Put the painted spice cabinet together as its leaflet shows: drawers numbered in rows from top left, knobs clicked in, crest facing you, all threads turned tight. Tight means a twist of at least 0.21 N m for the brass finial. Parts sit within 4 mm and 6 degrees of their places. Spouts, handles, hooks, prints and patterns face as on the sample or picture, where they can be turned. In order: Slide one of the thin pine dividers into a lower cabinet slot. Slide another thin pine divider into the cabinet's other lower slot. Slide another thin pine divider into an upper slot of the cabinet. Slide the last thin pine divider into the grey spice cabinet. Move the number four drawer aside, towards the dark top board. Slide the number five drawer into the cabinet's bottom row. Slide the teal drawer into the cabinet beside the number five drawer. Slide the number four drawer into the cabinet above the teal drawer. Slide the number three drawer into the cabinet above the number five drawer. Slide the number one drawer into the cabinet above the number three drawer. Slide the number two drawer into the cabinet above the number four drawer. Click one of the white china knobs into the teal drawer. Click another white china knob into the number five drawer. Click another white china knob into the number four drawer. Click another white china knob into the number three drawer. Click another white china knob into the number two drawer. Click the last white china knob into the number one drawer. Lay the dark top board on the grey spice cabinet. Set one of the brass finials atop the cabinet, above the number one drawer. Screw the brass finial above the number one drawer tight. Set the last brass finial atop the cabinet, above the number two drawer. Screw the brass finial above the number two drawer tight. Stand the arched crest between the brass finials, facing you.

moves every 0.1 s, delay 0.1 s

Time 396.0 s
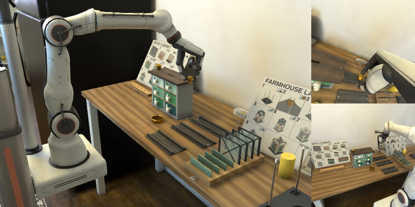C523 R537611590501600499597500524012t521543676i522589677m509564589r486560580l469560572e410549536

R492488543501496500500
R493494533501497500500
R496501518
R499506505501499500500
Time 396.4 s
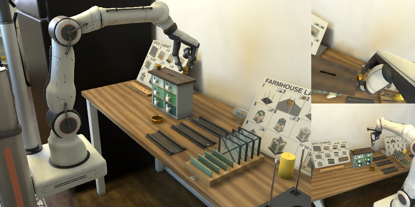C523 R533606609500600499596500529012t521543676i522589677m509564589r486560580l469560572e415550540

hold
R500501498
hold
hold
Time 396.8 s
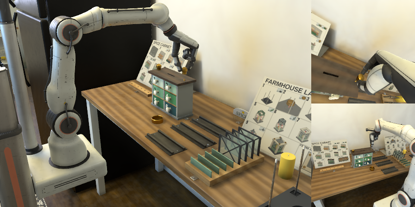C523 R533608611500600500595500530012t521543676i522589677m509564589r486560580l469560572e416550541

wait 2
R500499498
hold
R499499498
hold
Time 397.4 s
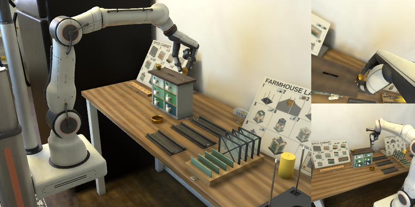C523 R533608610500600500595500530012t521543676i522589677m509564589r486560580l469560572e416550540

hold
R500500499
R500502499
R499503499
